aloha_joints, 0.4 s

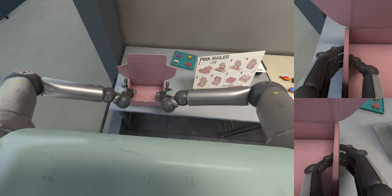R joints 62 33 -108 110 -24 -76 -148, 528 -95 54, 73 -4 -69, 5 -99 12, 4, tips 0 -26 143, 23 -1 146, 0 -4 145, -23 -6 144. L joints 63 43 -111 114 -13 -74 -156, 528 168 56, 71 10 -69, 2 -99 -12, 4, tips 0 21 144, 23 -3 146, 0 -1 147, -23 1 146. Torso joints 799. Base. Head 4 62. Camera 119 5 726, 47 3 -88, 7 -100 0
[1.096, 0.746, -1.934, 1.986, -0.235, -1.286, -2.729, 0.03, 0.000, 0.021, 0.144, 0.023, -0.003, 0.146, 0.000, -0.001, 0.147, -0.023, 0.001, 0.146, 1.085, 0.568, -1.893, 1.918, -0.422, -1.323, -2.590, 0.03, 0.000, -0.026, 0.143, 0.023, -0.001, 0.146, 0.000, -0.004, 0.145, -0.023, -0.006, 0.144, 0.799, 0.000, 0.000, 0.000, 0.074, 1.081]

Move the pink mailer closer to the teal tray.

[1.099, 0.746, -1.935, 1.984, -0.235, -1.285, -2.730, 0.00, 0.000, 0.002, 0.136, 0.023, 0.007, 0.141, 0.000, 0.011, 0.141, -0.023, 0.010, 0.141, 1.085, 0.567, -1.894, 1.917, -0.423, -1.323, -2.592, 0.00, 0.000, -0.011, 0.138, 0.023, -0.012, 0.141, 0.000, -0.012, 0.141, -0.023, -0.011, 0.142, 0.799, 0.000, 0.000, 0.000, 0.075, 1.080]
